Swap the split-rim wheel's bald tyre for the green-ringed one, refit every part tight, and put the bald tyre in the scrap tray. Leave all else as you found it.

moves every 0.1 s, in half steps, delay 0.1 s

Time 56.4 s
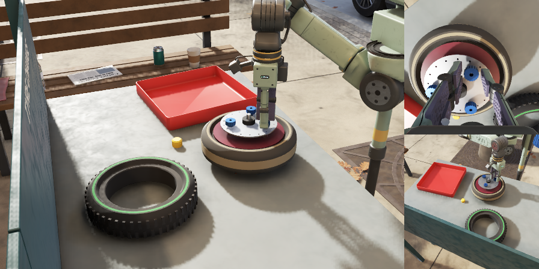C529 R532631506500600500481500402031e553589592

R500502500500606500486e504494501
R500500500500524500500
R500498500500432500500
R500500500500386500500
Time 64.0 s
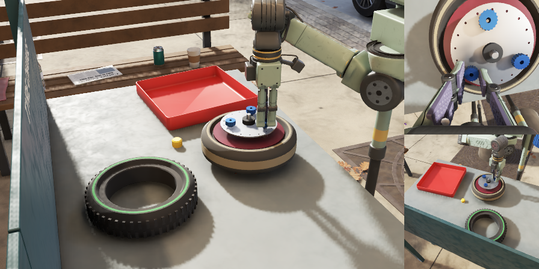C529 R532631506500600500482500598023e547598591

R500500500500380500500e491516496
R500502500500388500500e485526494
R500502500500428500500
hold
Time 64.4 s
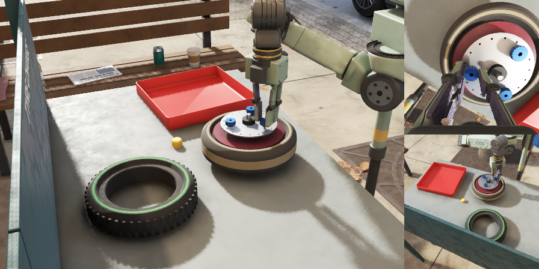C529 R532630506500600500413500550023e545601590

hold
hold
R500484498500500500490e505484497
R501468496500504500500
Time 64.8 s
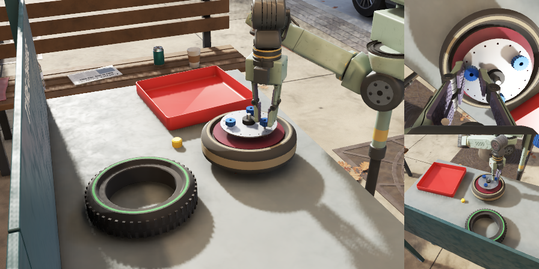C529 R532630506500600500408500540023e544602590

R508468485500524500500
R515478473500548500500
R523490456500576500500
R527498445500596500500e524426469
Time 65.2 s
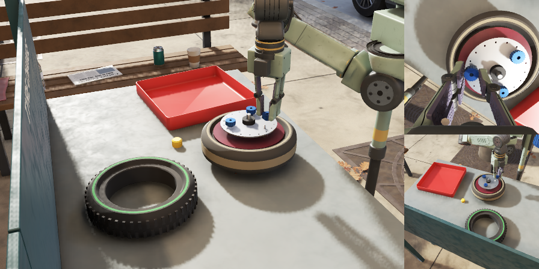C529 R533625504500600500414500550023e546595587

R531500438500606500500e523428462
R531498438498604500500e500464455
R531500439498604500500e477498449
R531502439498606500500e468510443
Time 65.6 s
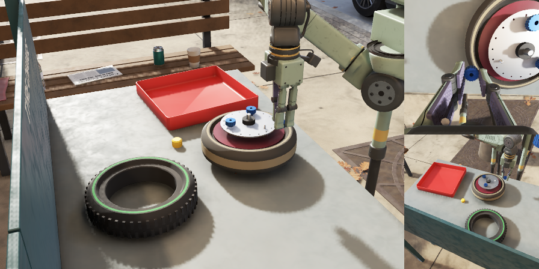C529 R540624491500600501475499597023e549582578

R531500438500606500500e475500443
R532500436500610500500e478500437
R531508439498608501500e483500441
R533520438498610501500e479512440
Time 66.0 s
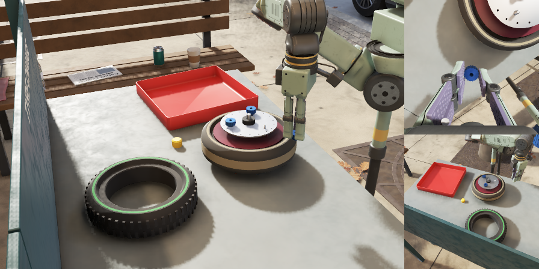C529 R547624477500600501551499586023e543582565

R533542438498610500500e467534433
R531570439498606500500e466544436
R528592443498600500500e463558438
R524598452500582500500e469560448
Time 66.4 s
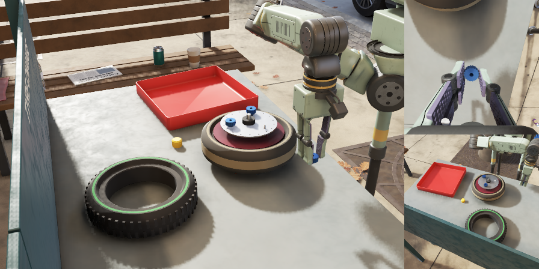C529 R554633464500600500597500523023e537588551

R518594467498558500500e479546466
R510580482498534500500
R503558495498514500500
R500536500
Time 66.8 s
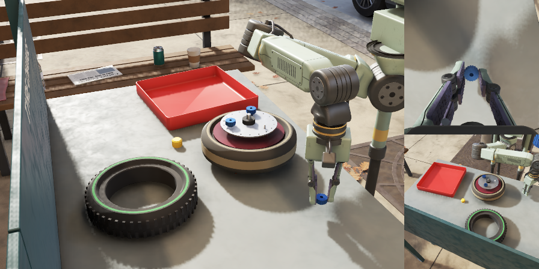C529 R557653456500600500598500479023e532598543

R500520500
hold
hold
R500504500500500500510
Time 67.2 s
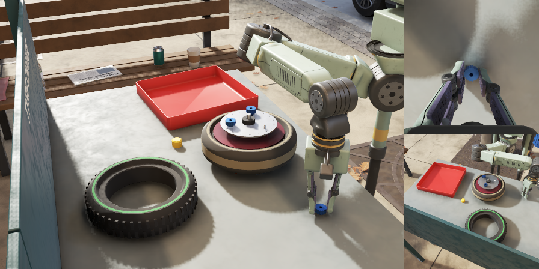C529 R557658456500600500597500478023e532600543

hold
hold
hold
R500490502
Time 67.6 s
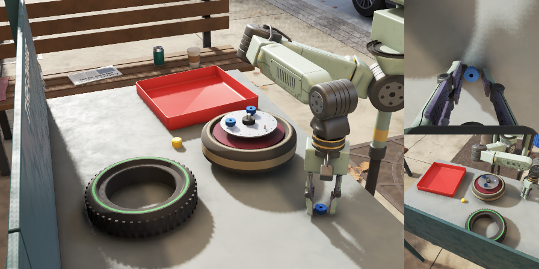C529 R558658456500600500597500478033e531600543

R500476502
R494452507500512500500
R483422519500532500500e510476519
R469400536500556500500e510478535
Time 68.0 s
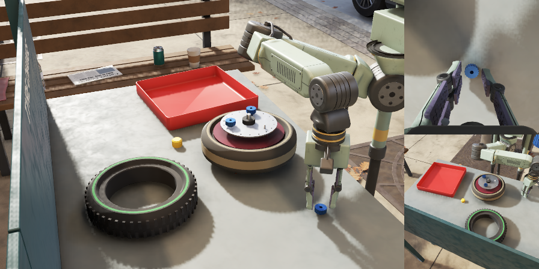C529 R557653457500600500597500475033e532597544

R455396553500582500500e522460555
R446402565500602498500e526460564
R442422571500612498500e526468566
R440450570502612499500e524478565
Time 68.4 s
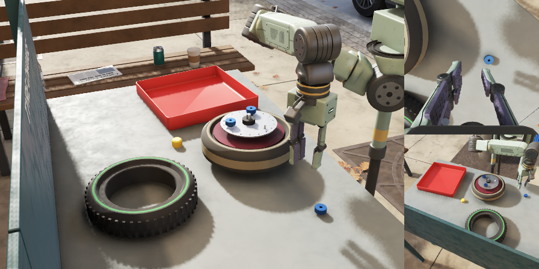C529 R548632467500600499569499427033e536590555

R440478570502612500500e520494564
R441496568502612500500e524494565
R441502568502612500500e523498561
R440500570500612500500e524500557
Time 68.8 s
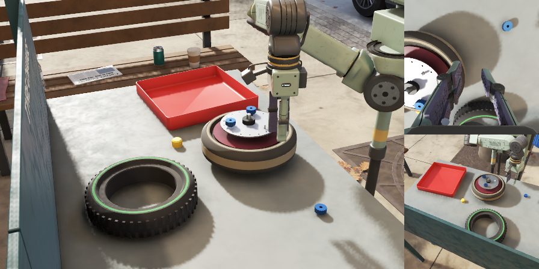C529 R537625480500600499502499400033e541588570

R440500570500612500500e530492556
R443500569502610500500e522500546
R443500569502612500500e523500542
R446502563500602500500
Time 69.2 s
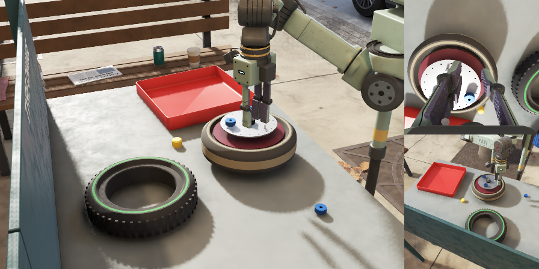C529 R523625497500600500420500439033e546588581

R452500556500588500500
R466500541500568500500
R480500524502540500500
R489510510502518500500
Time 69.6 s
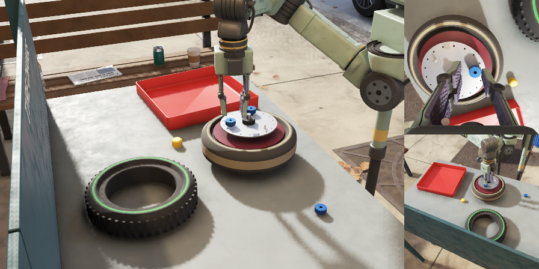C529 R513625509500600499400500501033e553584588

R495526503500506500500
R500534500
R502530500
R500518500
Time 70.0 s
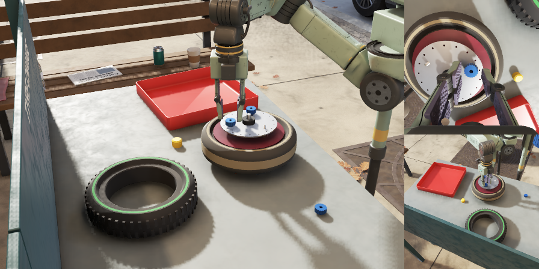C529 R512630510500600500400500509033e553585589

R500508500
hold
R500500500
hold
R500500500500500500482
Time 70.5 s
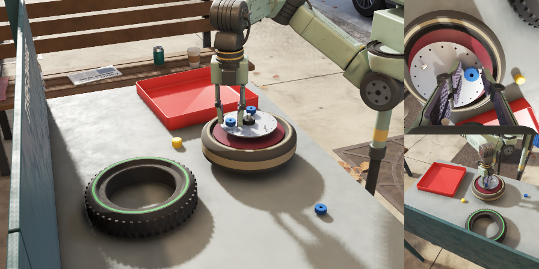C529 R512632510500600500400500509033e553586590

hold
hold
hold
hold
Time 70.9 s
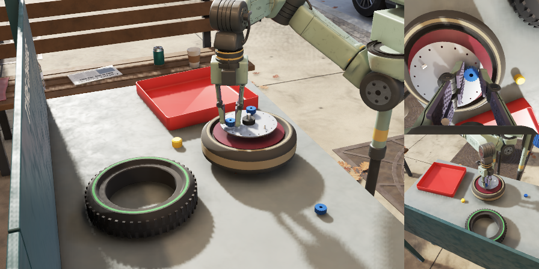C529 R512632510500600500400500509023e553586590

hold
hold
hold
R500500500500478500500
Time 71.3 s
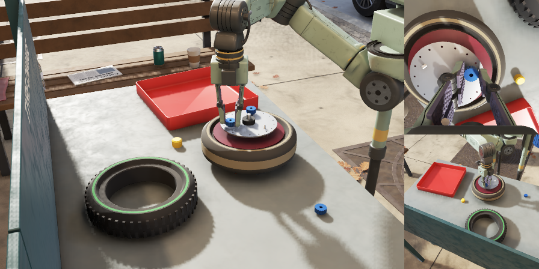C529 R512632510500600500400500509023e553586590

R500500500500432500500e479534503
R500500500500394500500
R500500500500382500500
R500500500500378502500
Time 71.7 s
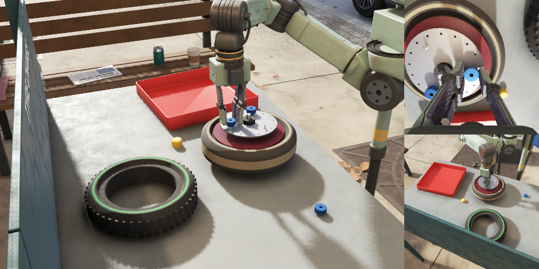C529 R512632510500600500410500457023e549591590

R500500500500378502500
R500500500500380500500e490520498
R500500500500380500500e500500500
R500500500500382502500e501500502
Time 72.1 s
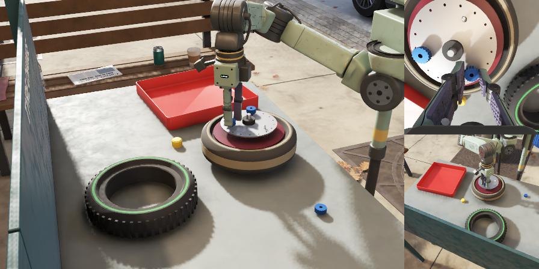C529 R512632510500600500477500403023e545599590

R500500500500380500500e500502500
R500500500500380500500e498506500
R500500500500380500500e502496500
R500500500500378500500e500500500
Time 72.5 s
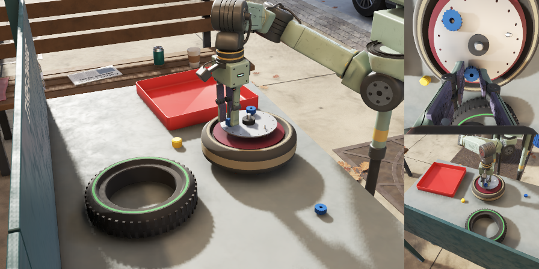C529 R512632511500600500560500420023e545599590

R500500500500378500500e502496500
R500500500500378500500e496506499
R500500500500380500500e500500500
R500500500500380500500e502498500
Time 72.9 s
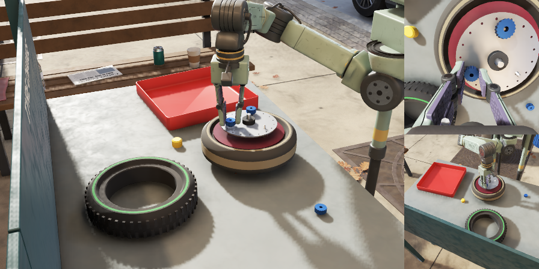C529 R512632511500600500600500497023e545599590

R500500500500380500500e502498500
R500500500500378500500e502496500
R500500500500380500500e498502500
R500500500500380500500e498502500
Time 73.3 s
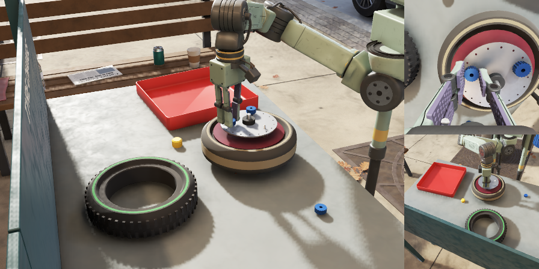C529 R512632511500600500574500567023e546598590

R500500500500380500500e497504497
R500500500500378500500e502496500
R500500500500380500500e500500500
R500500500500380500500e502496500
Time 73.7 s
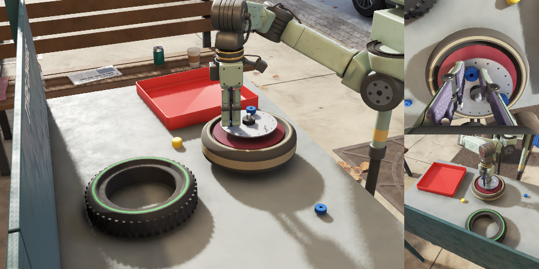C529 R512632511500600500484500599023e545599590

R500500500500378500500
R500500500500402500500
R500500500500446500500
hold
